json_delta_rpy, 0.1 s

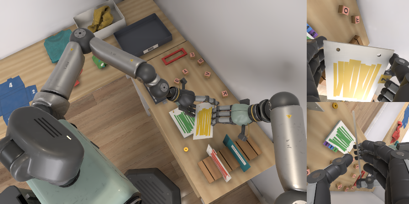R 524 -146 1044, -35 63 -69, -42 55 72, 16, tips 0 -18 145, 23 16 147, 0 16 147, -23 16 146. L 553 -62 999, 45 -60 -67, 38 -54 75, 105, tips 0 62 145, 23 -58 147, 0 -60 146, -23 -63 147. Base. Camera 191 -289 1892, 24 41 -88, 68 -72 -15

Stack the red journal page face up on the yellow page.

{"right": {"position": {"x": -5.6, "y": -5.8, "z": -5.9}, "rotation": {"roll": -1.9, "pitch": -2.0, "yaw": 2.1}, "grip": 0.13}, "left": {"position": {"x": -1.8, "y": 6.4, "z": -7.4}, "rotation": {"roll": 1.5, "pitch": 2.5, "yaw": 2.1}, "grip": 0.71}}
